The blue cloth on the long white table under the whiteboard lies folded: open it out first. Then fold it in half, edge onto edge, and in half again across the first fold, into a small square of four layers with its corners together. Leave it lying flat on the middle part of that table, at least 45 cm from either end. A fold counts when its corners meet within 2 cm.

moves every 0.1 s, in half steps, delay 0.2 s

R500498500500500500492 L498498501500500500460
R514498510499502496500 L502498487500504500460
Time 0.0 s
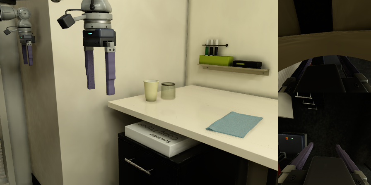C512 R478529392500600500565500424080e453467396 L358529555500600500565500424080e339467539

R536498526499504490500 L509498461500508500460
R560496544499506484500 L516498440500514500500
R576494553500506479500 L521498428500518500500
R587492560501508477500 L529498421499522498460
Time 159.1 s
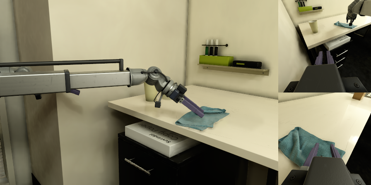C512 R565570473580558485482500402040e491533474 L432559520589541522524500403013e352533500

R496492489501464496500
R496494489499464498500
R494498489499466498500
R495498491500464500500
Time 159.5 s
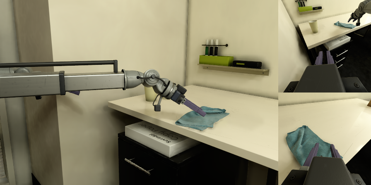C512 R564568471583555506507500400040e488533460 L431559520589541522524500403013e352533500

R495498491500464500500
R494498489500464500500
R493498492500466500500
R496498493500470500500
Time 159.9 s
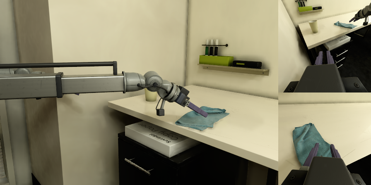C512 R563568468579555527532500405040e489533447 L432559520589541522524500403013e352533500

R496498493500476500500
R494500496500480500500
R497500497500484500500
R497498499500490500500
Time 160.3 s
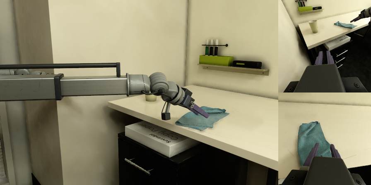C512 R562568466570556544553500415040e494533435 L432559520589541522524500403013e352533500

hold
hold
hold
R502498518500502500524
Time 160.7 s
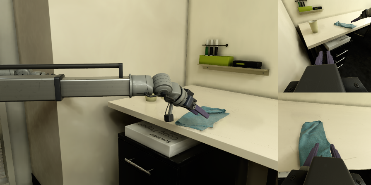C512 R562569466567556549558500419040e495533433 L432559520589541522524500403013e352533500

R506502538498506501500
R506508553497508503500
R506514557494508506500
R503520554493508511500
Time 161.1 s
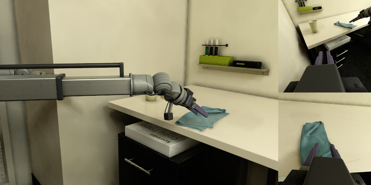C512 R563569471568557546556500417040e495533437 L432559520589541522524500403013e352533500

R499524542492508513500
R498524526492506513500
R499522511492502513500
R499518504493500511500
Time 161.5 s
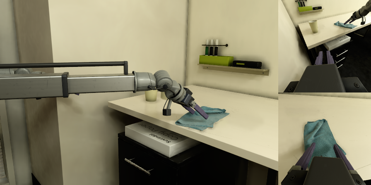C512 R564574481565565539551500414064e498533450 L432559520589541522524500403013e352533500

R499512503496500508500
R498506501
hold
R500500500498506501500
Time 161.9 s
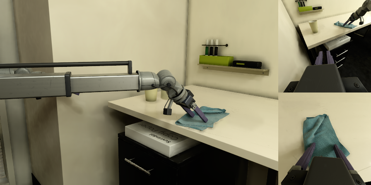C512 R564578482561571536551500414064e501533454 L432559520589541522524500403013e352533500

R503500501498510501500
R503500503500514500500
R506500504500518500500
R508498506500520500500
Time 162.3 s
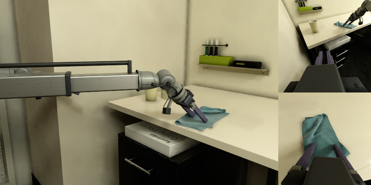C512 R564578482563571532545500411064e501533457 L431559520589541522524500403013e352533500

R508498506499520498500
R506490504502512493500
R501482502505504490500
R498478501505502488500
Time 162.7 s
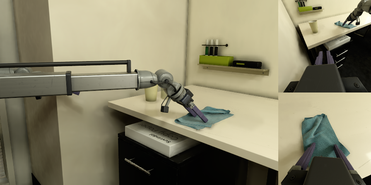C512 R566578483566571524535500406064e500533461 L431559520589541522524500403013e352533500

R498480501503500491500
R498488501502500493500
R500494500
hold
